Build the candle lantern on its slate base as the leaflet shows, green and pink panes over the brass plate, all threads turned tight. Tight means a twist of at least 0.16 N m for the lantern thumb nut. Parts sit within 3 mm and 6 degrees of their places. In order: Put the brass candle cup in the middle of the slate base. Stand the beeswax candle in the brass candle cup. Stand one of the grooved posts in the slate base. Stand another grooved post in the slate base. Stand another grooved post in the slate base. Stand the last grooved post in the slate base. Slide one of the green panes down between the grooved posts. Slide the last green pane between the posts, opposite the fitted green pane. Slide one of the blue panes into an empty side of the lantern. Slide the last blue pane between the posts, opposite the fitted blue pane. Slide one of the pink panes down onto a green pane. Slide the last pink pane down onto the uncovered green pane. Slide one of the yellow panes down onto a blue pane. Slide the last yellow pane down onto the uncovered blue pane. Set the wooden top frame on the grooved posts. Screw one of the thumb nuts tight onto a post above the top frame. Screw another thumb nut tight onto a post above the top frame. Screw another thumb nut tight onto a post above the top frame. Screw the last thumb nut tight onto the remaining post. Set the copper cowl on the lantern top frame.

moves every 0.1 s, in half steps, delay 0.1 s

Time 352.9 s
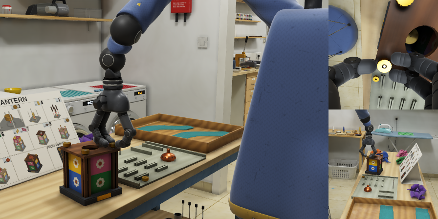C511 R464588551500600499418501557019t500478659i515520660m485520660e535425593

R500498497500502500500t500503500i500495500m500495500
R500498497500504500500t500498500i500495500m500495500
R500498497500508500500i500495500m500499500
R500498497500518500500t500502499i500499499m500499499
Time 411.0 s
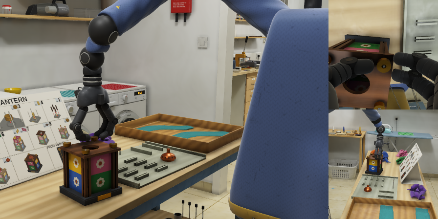C511 R446588569500600501562500578028t500474658i515525660m485525660e531440610

R503496497499394498500e499470460
R503496497499396498500
R502498499498396501500
R502498499498396501500e499476457
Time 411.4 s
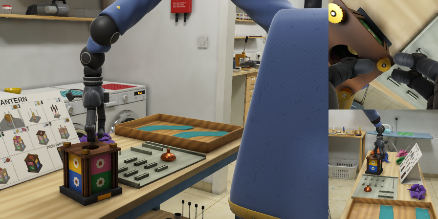C511 R446587569500600500491500600028t500474658i515525660m485525660e531433601

R502498499500396500500
R503496497500402500500
R502496496500436500500
R502498499
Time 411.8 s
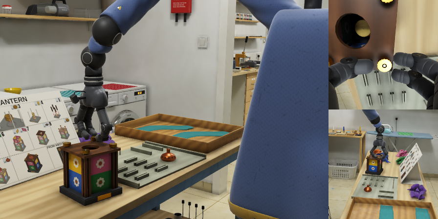C511 R446587569499600500428499569028t500474658i515525660m485525660e531427591

hold
hold
R500498497500500500500
hold
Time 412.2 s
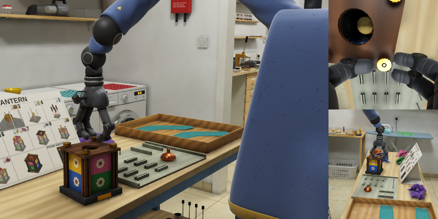C511 R446588570499600500425499566028t500474658i515525660m485525660e531427590

R499496496t500505501i500495500m500495500
R498496494
R498498494500502500500t500504500i500495500m500495500
Rt500503500i500495500m500495500
R500498497500502500500t500503500i500495500m500495500
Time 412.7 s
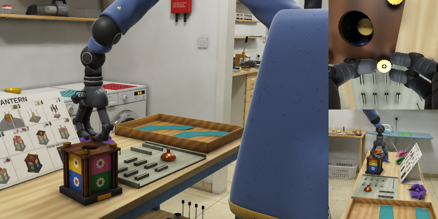C511 R446587569499600500425500566019t500478659i515520660m485520660e531427590

Rt500503500i500495500m500495500
R500498497500502500500t500498500i500495500m500495500
R500498497500504500500i500495500m500500499
R500498497500512500500t500502498i500499499m500498498
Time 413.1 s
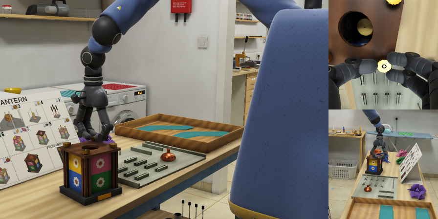C511 R446587569499600500426500567013t500480659i515515660m485516661e531427590

R502498496502526499500t500506498i500498498m500496498e496518527
R502498496502544499500t500508496i500496497m500494497
R499498496500562500500t500506497m500493497
R499498496501580502500t500506497i500494497m500492496
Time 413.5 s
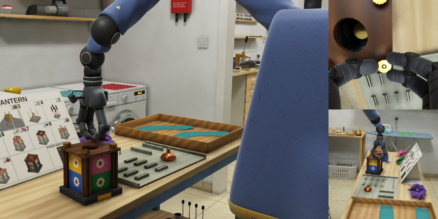C511 R446587569500600500444500583011t500481658i515514660m485516660e531429594

R499498496501594502500i500495497
R499498496500602500500e496532542
R499498496500604500500
R499498496501604502500
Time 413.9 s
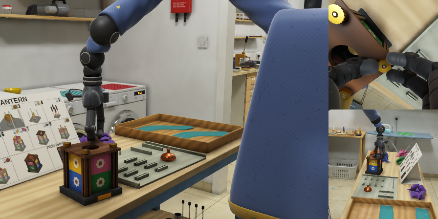C511 R446587569500600500508500600011t500482658i515514660m485516660e531435603

R499498496501604502500
R499498496500606500500e496538539
R499498496500606500500
R499498496500606500500
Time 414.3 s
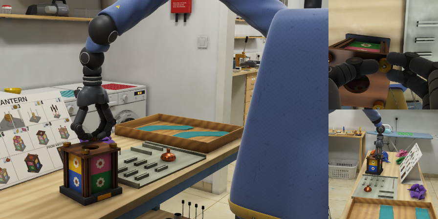C511 R445587570500600500574500567011t500482658i515514660m485516661e531442611

R499498496501604502500e496540537
R499498496501604502500
R499498496500606500500e494538528
R499498496500606500500
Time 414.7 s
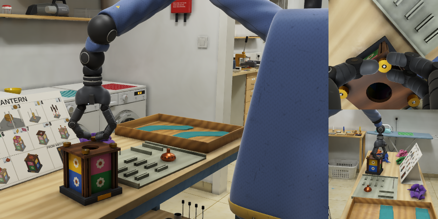C511 R446587570499600500600501498011t500482658i515514660m485516660e531449619

R499498496501606502500
R499498496501606502500e494538525
R499498496500606500500
R499498496500604500500
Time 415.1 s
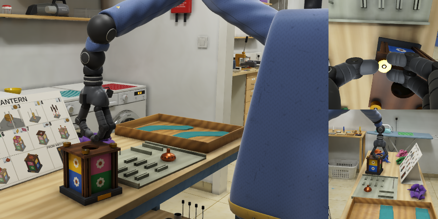C511 R446587570499600500571501430011t500482658i515514660m485516660e531456625

R499498496500604500500e494536521
R499498496502602499500
R499496496503602500500
R499496496501602502500e497534518
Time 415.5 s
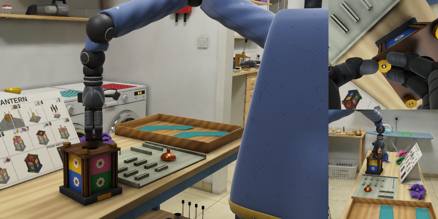C511 R446588570500600500505500400011t500481658i515514660m485516660e530463629

R499496496500602500500
R500496497500602500500
R499498496500600500500e494530512
R499496496501600502500t500505498m500491495
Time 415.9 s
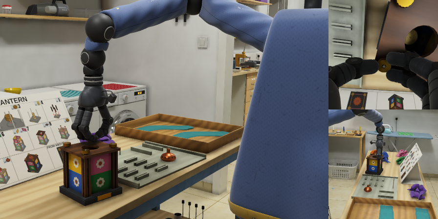C511 R446588570499600500437499423011t500481658i515514660m485516660e530470633

R500496497500600500500
R500498497500600500500e496528511
R500498497500600500500
R502496496502600499500
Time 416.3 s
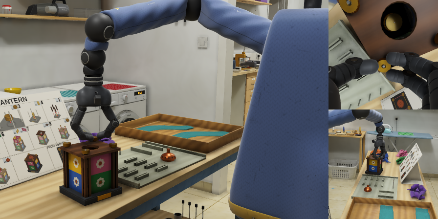C511 R446588570499600500401499484011t500481658i515514660m485516660e529475636

R502496496500582500500
R500496497500544500500
hold
hold
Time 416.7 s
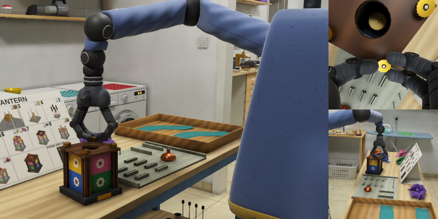C511 R446588570500600500405500530011t500481658i515514660m485516660e528480637

Rt500504498i500496498m500493496e499486493
Rt500502499i500499499m500497498e502476490
R502498496500498500500t500499500i500501500m500501500
R503498497500496500500t500498500i500502500m500502500
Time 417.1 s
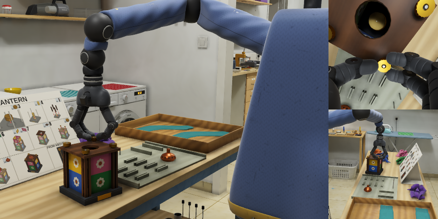C511 R446587570500600500404500530012t500481658i515514660m485516661e529477636

R500498497500492500500t500496500i500503500m500503500
R500498497500484500500t500495500i500504500m500504500
R500498497500468500500t500495500i500510500m500507500
R502496499500450500500i500508500
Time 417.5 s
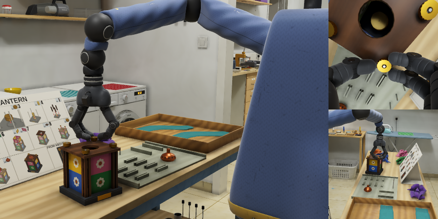C511 R446588570500600500402500521020t500476658i515518660m485520661e529476636

R502496499500426500500e501480492
R500498497500408500500
R499498498501402502500e501474486
R499498498500400500500
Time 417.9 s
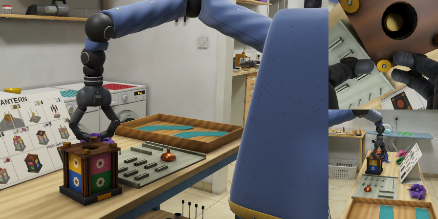C511 R446588570500600500406500466028t500474658i515525660m485525661e529472634

R500496500500400500500m500500499e501474486
R500496497500400500500
R500498497500400500500e500472484
R500498497500400500500
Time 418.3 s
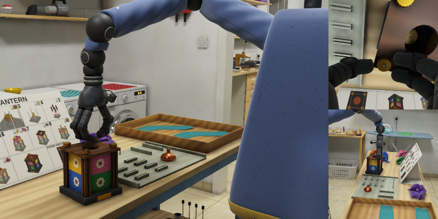C511 R446587570500600500452500412028t500474658i515525660m485524660e530466631

R499496498500398500500e502470480
R499498498500398500500
R499498498500400500500
R500498497500398500500e500470477
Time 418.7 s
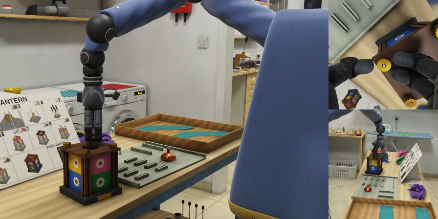C511 R446587570500600500523500403028t500474658i515525660m485524660e530460627

R499498496500396500500
R499496496500394500500
R500498497500396500500e499470473
R500496497500396500500
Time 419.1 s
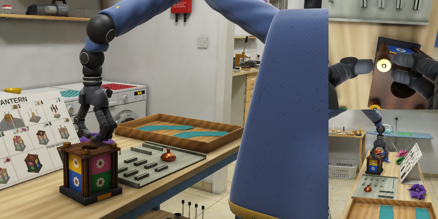C511 R445587570500600500584500445028t500474658i515525660m485524660e530453622

R499496496500396500500
R499498496500394500500e499470470
R502498496500394500500
R502496496500394500500e501468466
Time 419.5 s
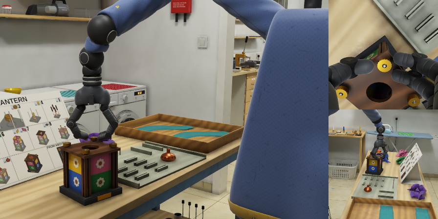C511 R445588570500600500598500518028t500474658i515525660m485524660e531446616

R502496496500396500500
R502498496500396500500e498470463
R502498496499394498500
R503498497499394498500e500472462
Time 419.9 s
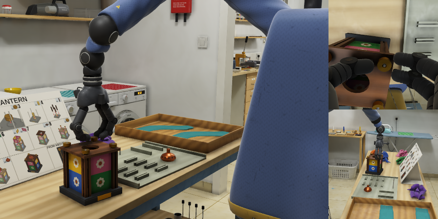C511 R446588569500600501559500581028t500474658i515525660m485524660e531439608

R502498499498394501500
R503496497498394501500e500472459
R503496497500394500500
R502498496500396500500
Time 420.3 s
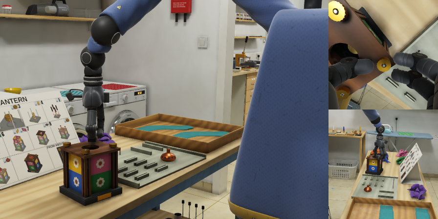C511 R446587569500600500486500599028t500474658i515525660m485524660e531432599

R500498497500396500500
R500498500500404500500e495480455
R502496499500442500500
R503498497500478500500
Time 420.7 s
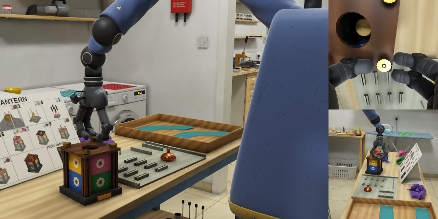C511 R446588569499600500430499571028t500474658i515525660m485524660e531426589

R502498499
hold
hold
hold
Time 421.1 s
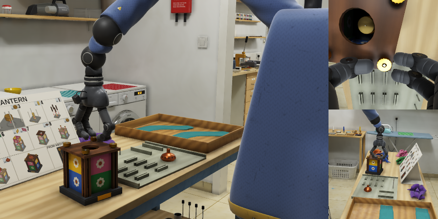C511 R446588569499600500423499564028t500474658i515525660m485524660e531426587

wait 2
R499498496500502500500t500505500i500495500m500495500
hold
Ri500495500
R500498497500502500500t500503500i500495500m500495500
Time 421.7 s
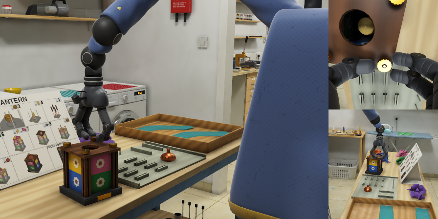C511 R446588569499600500424499564022t500477658i515522660m485521660e531426588

Ri500495500m500495500
R500498497500502500500t500503500i500495500m500495500
R500498497500504500500t500498500i500495500m500495500
R500498497500506500500t500498500i500495500m500501500
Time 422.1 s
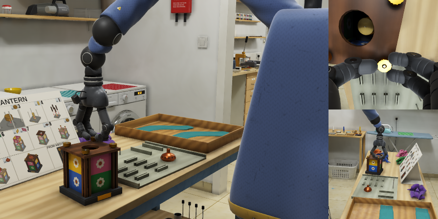C511 R446588569499600500424500565014t500480658i515516660m485516660e531426588

R500498497500518500500t500502499i500499499m500498499e496518527
R501500494500534500500t500508497i500495497m500495497e497534557
R501500494500554500500t500512494i500492494m500491495e498558589
R499500496500570500500t500511494i500491494m500489494e496574603
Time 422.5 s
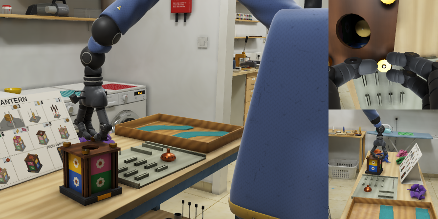C511 R446588569499600500434500575012t500481658i515514660m485516660e531429594

R499498496502586499500t500511495i500490495m500487494e495570586
R499498496502598499500
R499498496501604502500
R501500494501606502500e495538538
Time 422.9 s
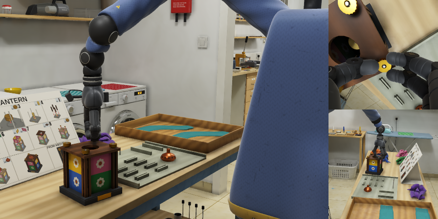C511 R446587569500600500486500599011t500482658i515514660m485516660e531441610

R499500496500604500500
R499500496500604500500
R499500496500606500500
R501500494501606502500e494538528
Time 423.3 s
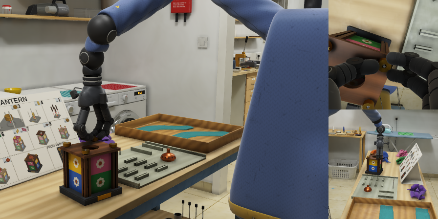C511 R445587570500600500558500581010t500482658i515514660m485516661e531448618

R502500496501604502500
R501500494500604500500
R499500496500604500500e494538525
R501500494500606500500
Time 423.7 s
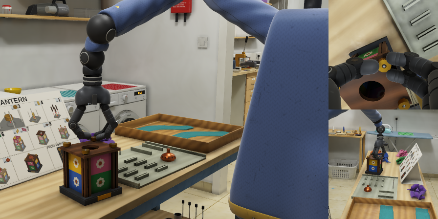C511 R445587570500600500598500520010t500482658i515514661m485516661e530455624

R501500494501604502500
R499500496500606500500e495538522
R499500496500604500500
R499500496500600500500e494530515
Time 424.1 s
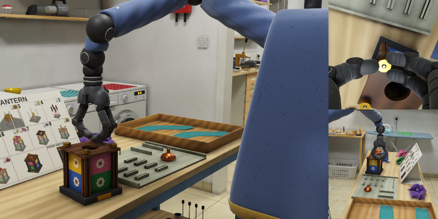C511 R446587570499600500585500447010t500482658i515514661m485516661e530462629

R499498496500580500500e495514504
R499498496502558499500
R499498496503546500500
R499498496501544502500e497512505
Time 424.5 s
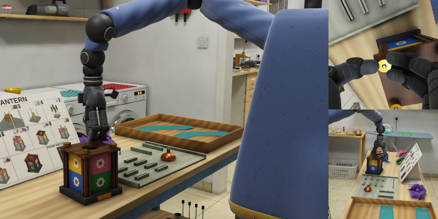C511 R446587570500600500541500409010t500482658i515514661m485516661e530466631

R499498496500544500500
R499498496500542500500
R499498496500542500500
R499498496501542502500m500486492e498512504
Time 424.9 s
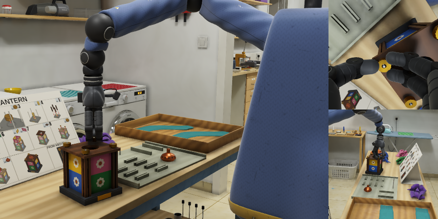C511 R446587570500600500511500401010t500482658i515513661m485516661e529468632

R497498497501532502500e497500497
R497498497500522500500e498490491
R497498497500516500500e498484488
R500498497500496500500e498508504
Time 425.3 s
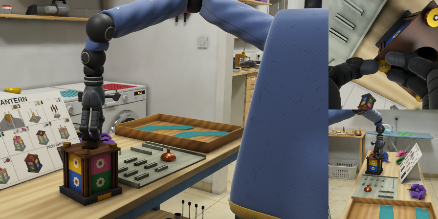C511 R446587570499600500488500401010t500482658i515512660m485517661e530468632

hold
hold
hold
hold
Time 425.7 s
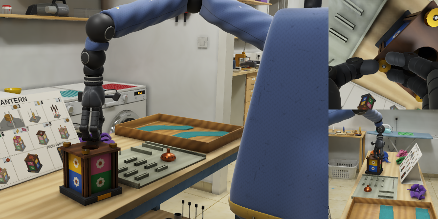C511 R446587570499600500489500401010t500482658i515513661m485517661e530468633

R500498497501530502500t500508496i500493496m500487493e498506501
R500498497501554502500t500507497i500495496m500489493e501488492
R500498497500542500500i500495496m500488493e501482489
Rt500508496i500494496m500486492
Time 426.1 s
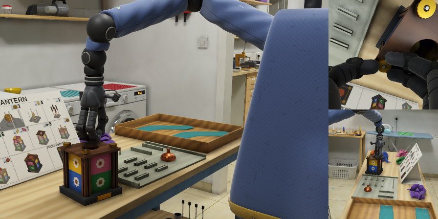C511 R447587570499600500467500406010t500482658i515512660m485518661e530467632

R499500498500504500500t500510495m500485491
Rm500484491
hold
R499498498500504500500
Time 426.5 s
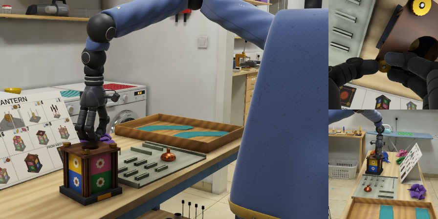C511 R447587570499600500464500407010t500482658i515511659m485518661e530466631

R499498498500520500500
R500500497500534500500
R499500498500528500500
R499500498
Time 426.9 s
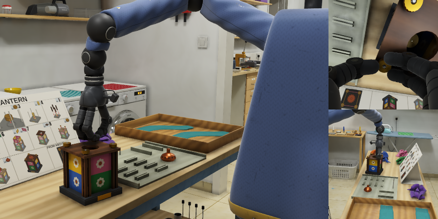C511 R447587570499600500451499413009t500482658i515510659m485518661e530467632

Ri500497499m500484490
hold
R499500498500504500500
R499500498500520500500
R499500498500536500500e497510503
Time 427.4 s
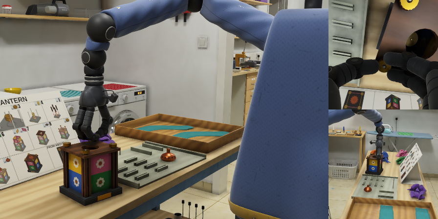C511 R447587570499600500448499414009t500482658i515510658m485517661e530468632

R499500498502530499500i500499500m500483489
Rt500512495i500498501m500482489
hold
hold
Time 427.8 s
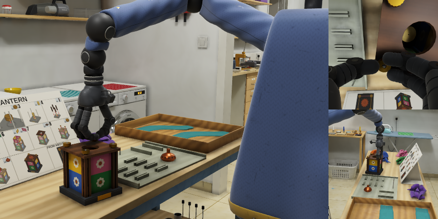C511 R447587570500600500434500424008t500482658i515508658m485517661e530468632

R500502500500514500500
R499502498501526502500
R499502498501522502500t500511494i500500501m500481488
hold
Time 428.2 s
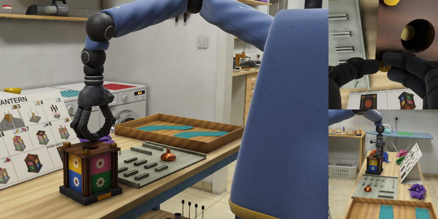C511 R447587570499600500428500430007t500483658i515508658m485518661e530469633

hold
R500498497500500500500
hold
hold
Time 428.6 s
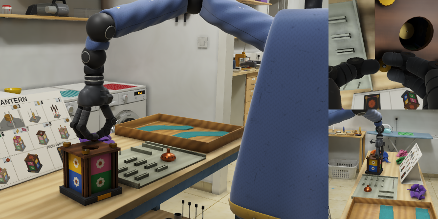C511 R447587570499600500426500433007t500483658i515508658m485518661e530469633

Ri500501502m500480487
R500498497500500500500
hold
hold
hold
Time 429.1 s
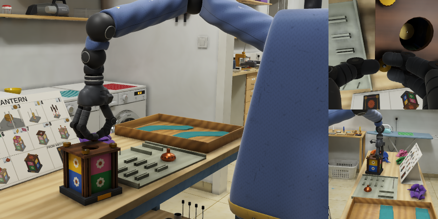C511 R447587570499600500427499432007t500483658i515508658m485517661e530469633

Ri500502503m500483490
Rt500505497i500501501m500490494
R499502498500504500500t500499500i500501500m500501500e501490494
Rt500498500i500502500m500502500e499488493
Rt500497500i500503500m500503500
Rt500496500i500505500m500504500
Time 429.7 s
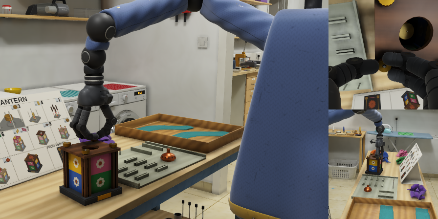C511 R447587570500600500426499433009t500482658i515508658m485519661e530467632

Rt500492500i500514501m500507499
Rt500494500i500517503m500504499
R499498498t500497500i500519504
Ri500509502
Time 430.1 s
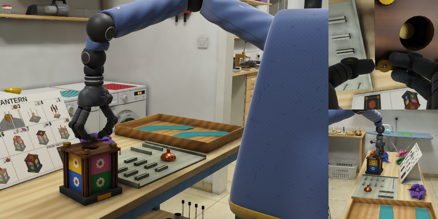C511 R446587570499600500426499433026t500474658i515521659m485524660e530467632

Ri500501501m500499500
Ri500497500
Re501486492
hold
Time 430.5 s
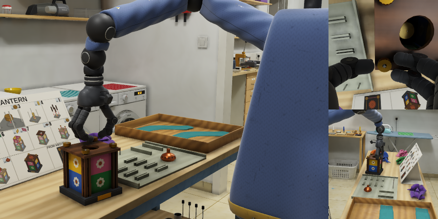C511 R447587570499600500426499433027t500474658i515525660m485524660e530467632

hold
R500486497
R502466499
R516454513
